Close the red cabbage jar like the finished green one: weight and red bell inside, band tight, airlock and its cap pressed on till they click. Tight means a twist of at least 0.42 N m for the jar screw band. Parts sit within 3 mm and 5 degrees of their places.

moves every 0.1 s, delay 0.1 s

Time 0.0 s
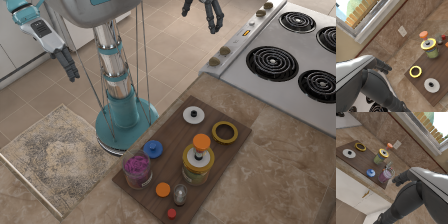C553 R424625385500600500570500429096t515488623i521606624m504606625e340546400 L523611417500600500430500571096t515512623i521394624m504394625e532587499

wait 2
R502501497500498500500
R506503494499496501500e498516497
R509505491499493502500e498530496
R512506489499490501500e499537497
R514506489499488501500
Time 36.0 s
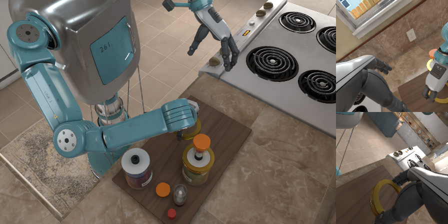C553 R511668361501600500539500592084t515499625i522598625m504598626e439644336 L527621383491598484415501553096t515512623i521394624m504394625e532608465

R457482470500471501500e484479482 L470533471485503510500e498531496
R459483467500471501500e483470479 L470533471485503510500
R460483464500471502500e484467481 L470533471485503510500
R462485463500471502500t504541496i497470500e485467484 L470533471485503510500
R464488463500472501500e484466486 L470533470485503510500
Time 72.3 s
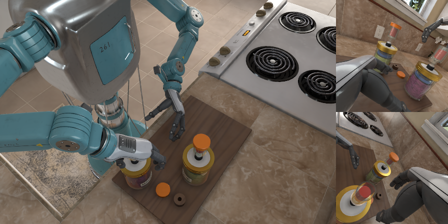C553 R478651316500600501599500515065t515507625i521586626m504589625e385607320 L493679366440542432425500567096t515512623i521399626m504394625e522658485

R512549495499469500500t500502500i500499500m500501500e532505494
R524546506499469500500t500504500i500498500m500501500
R531541512499469500500t500499500i499500500m500499500
R532540515499470500500t500502500i500498500m500497500
R527540513499472499500t500499500i500499500
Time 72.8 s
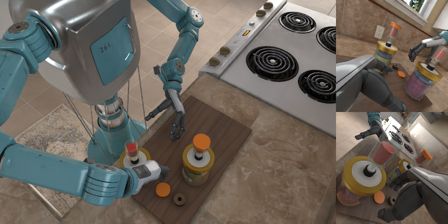C553 R486673316499600501578500562060t516511625i521585626m504587625e403611318 L493679366440542432425500567096t515512623i521399626m504394625e523658485

R518534509500477499500
R509525505500484500500i500501500
R503513502499492500500
R500504500
hold
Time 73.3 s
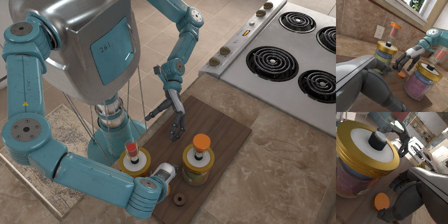C553 R495689320500600500551500586059t515510625i521584626m504585625e423620321 L493679367440542432425500567096t515512623i521399626m504394625e523658485

hold
hold
hold
R500506500
R500512499
R500515499
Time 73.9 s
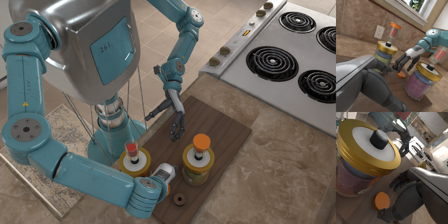C553 R495690320500600500551500586059t515510625i521585626m504585625e423622322 L493679367440542432425500567096t515512623i521399626m504394625e523658485

R499514499
R499510500e503502501
R500507500
hold
hold
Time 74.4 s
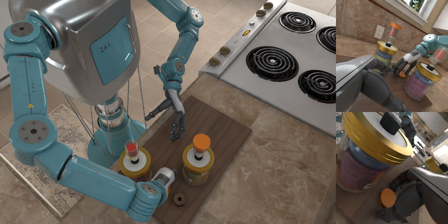C553 R494696319500600500551500586059t515510625i521585626m504585625e424623322 L493679367440542432425500567096t515512623i521399626m504394625e523658485

hold
Rt500504500i500495500m500495500
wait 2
Rt500504500i500495500m500495500
Rt500504500i500495500m500495500
Ri500495500m500495500
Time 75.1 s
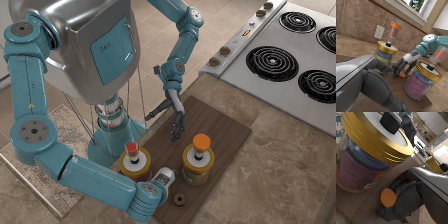C553 R494696320500600500551500586052t516513625i521581626m504579625e424623322 L493679367440542432425500567096t515512623i521399626m504394625e523658485

Rt500504500i500495500m500495500
Rt500504500i500494500m500495500
Rt500505500m500495500
Rt500500499i500494500m500501500
Ri500497500m500501500
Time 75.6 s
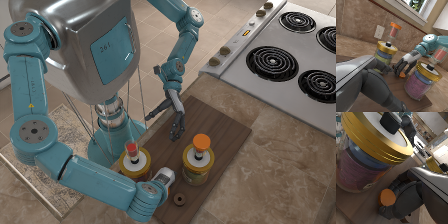C553 R495696320500600500551500586041t516516625i521574626m504572626e424623322 L493679367440542432425500567096t515512623i521399626m504394625e523658485

Rt500512498i500493499m500496499
Rt501524496i499486497m500491498
Rt502531492i499480494m500489496
R499496500
R500486500t502529492i499480494m501488496
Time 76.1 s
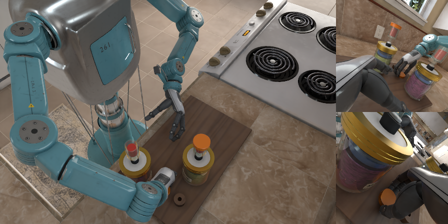C553 R495696320500600500551500586038t516519624i521573626m504572625e424623322 L493679367440542432425500567096t515512623i521399626m504394625e523658485

R500470500t501523495i500485497m501491498
R500456500t501521495i500486497
R500448500e491474496
R499445500e493473497
R499443501e492474499
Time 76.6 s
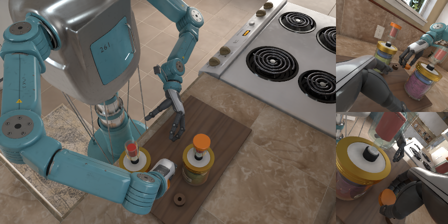C553 R494675320500600499551500586038t515519624i522572625m504572625e419612320 L493679367440542432425500567096t515512623i521399626m504394625e523658485

R498443501
R497444502t502522495
R496444503t502525494i499485496m500490497
R489449506t503528493i498483495m500489497e490480501
R479458512t503526494i498484496m500490497e477483499
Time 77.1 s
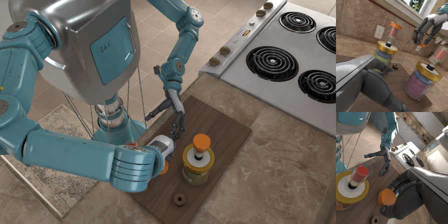C553 R493648321500600500551500586038t515519624i522572625m504572625e417603320 L493679366440542432425500567096t515512623i521399626m504394625e523658485

R468473518t502522495i499487497m500491498e466490497
R460488523t502523495i500486497
R465503521t502526493i500484496m501490497
R479514512t502529492i499482495m501489496
R492516505t502530492i499481495
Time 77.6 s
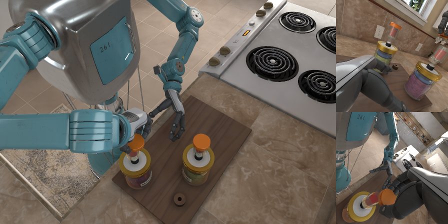C553 R477636330500600499552501586038t516519624i522572625m504571626e399600319 L492679367440542432426500567096t515512623i521399626m504394625e523658485

R498509502t502527493i499483496m500490497
Rt501522495i499487497m500492497
R500500500
hold
R500504500t502528493i499483496m501490497
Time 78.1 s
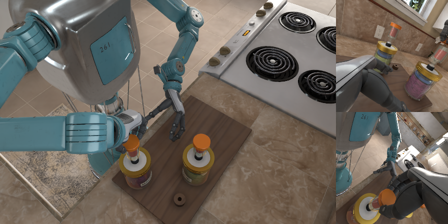C553 R475640331500600500551500586038t516518625i521572625m504571625e396602319 L493679367440542432425500567096t515512623i521399626m504394625e523658485

R500511502499500500500t502529492i499482495
R500514502498500500500
R500513501m500489497
R500512500
R500511500
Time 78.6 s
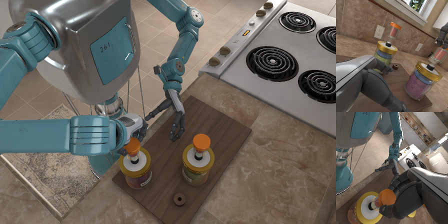C553 R475645332500600498551502586037t516518624i521571625m504571625e396603319 L493679367440542432425500567096t515512623i521399626m504394625e523658485

R500512500t502533490i499480494m501489496
Rt503538488i499479494m501488496
Rt503541486i499476492m501487496
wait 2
R500505498t501522495i500488497m500494498
R500501498t500499500i500500501m500499500
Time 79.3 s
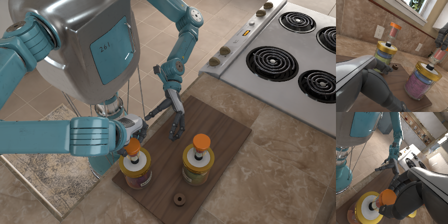C553 R475646332501600498552501586037t516518625i521570625m504569624e396604319 L492679367440542432425500567096t515512623i521399626m504394625e523658485

R500501499i500501500m500501500
Rt500498500i500501500m500501500
Rt500499500i500501500m500502500
R500500499t500498500i500502500m500502500
R500492499t499494500i500509500m500510500
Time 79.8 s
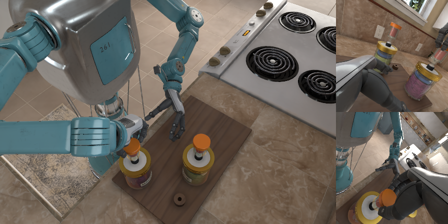C553 R475646332500600498551502586043t517514625i521573625m504572624e396604319 L493679367440542432425500567096t515512623i521399626m504394625e523658485

R503483500t499490500i500517500m500517501
R515478500t499492500i500514500m500513501e517488501
R529477500t499496500i500507500e531484502
R541482501e542485504
R547489501e547488507
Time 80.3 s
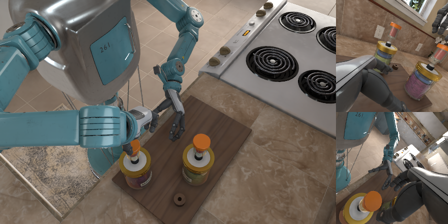C553 R483636332500600498551502586067t515506625i521588625m504587625e403599319 L493679367440542432425500567096t515512623i521399626m504394625e523658485

R547493500
R544494500
R534495501
R523497500
R511498499
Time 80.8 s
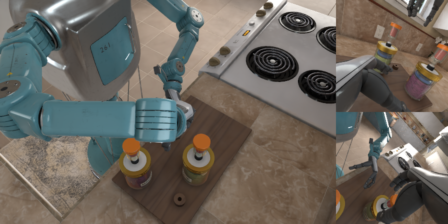C553 R506632332499600498551502586067t515506625i521588625m504587626e429595325 L493679367440542432425500567096t515512623i521399626m504394625e523658485

R503500500
hold
R500500500
hold
hold
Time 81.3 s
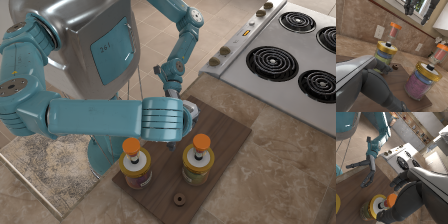C553 R507632332500600498551502586067t515506625i521588625m504587626e430595326 L493679367440542432425500567096t515512623i521399626m504394625e523658485

hold
hold
hold
hold
hold
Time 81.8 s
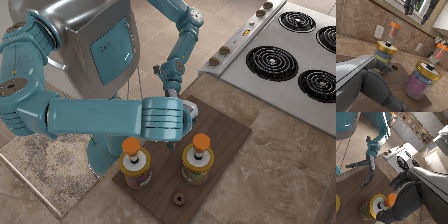C553 R507632332500600498551502586067t515506625i521588625m504587626e430595326 L493679367440542432425500567096t515512623i521399626m504394625e523658485

done
